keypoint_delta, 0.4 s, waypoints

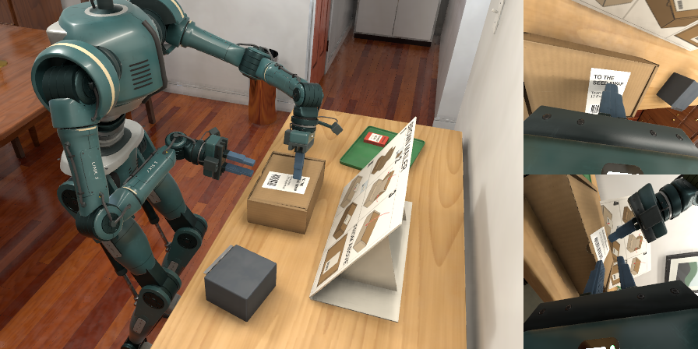R -26 721 1031, 95 14 -29, 13 -99 -3, 24. L 102 728 1010, -9 94 -34, -27 -35 -90, 0. Base. Camera 831, 1 59 81, 100 -1 0

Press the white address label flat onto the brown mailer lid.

R459482441494546501506452498 L478516507499500500499500500 B500500500
